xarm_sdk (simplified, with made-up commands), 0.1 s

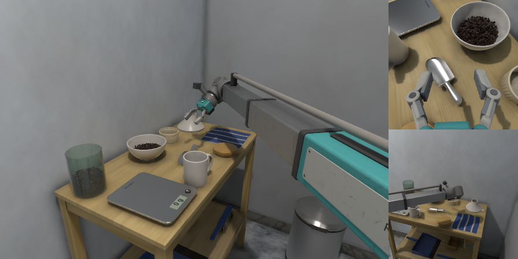R 928 64 143, -31 76 -57, 93 37 0, 53. Camera 62 306 458, 89 -26 -37, -28 -96 1
arm.set_servo_cartesian([928.2, 64.2, 142.7, -179.6, -55.0, 111.4])
arm.set_gripper_position(641)

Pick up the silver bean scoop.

arm.set_servo_cartesian([928.4, 64.2, 116.9, -179.6, -56.0, 111.4])
